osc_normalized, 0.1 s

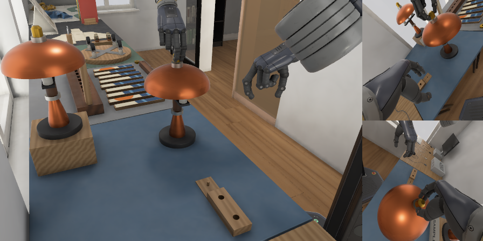R 552 27 1081, -1 0 -100, -42 91 0, 25, tips 15 27 124, 24 67 125, 6 66 125, -9 40 66, -22 39 60. L 295 142 1033, 0 0 -100, -98 -20 -1, 55, tips 15 -12 124, 24 -82 126, 6 -82 126, -10 -40 66, -22 -39 59. Base. Camera 379 851 1348, 16 -85 -51, -98 -19 0

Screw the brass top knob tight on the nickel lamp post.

[-0.005, 0.000, -0.002, 0.003, 0.003, 0.028, 0.62, 0.000, 0.000, 0.000, 0.000, -0.013, 0.000, 0.000, -0.012, 0.000, 0.000, 0.000, 0.000, 0.000, 0.000, 0.000, 0.000, 0.000, 0.000, 0.000, 0.000, 0.000, -0.16, 0.000, 0.000, 0.000, 0.000, 0.000, 0.000, 0.000, 0.000, 0.000, 0.000, 0.000, 0.000, 0.000, 0.000, 0.000, 0.000, 0.000, 0.000]
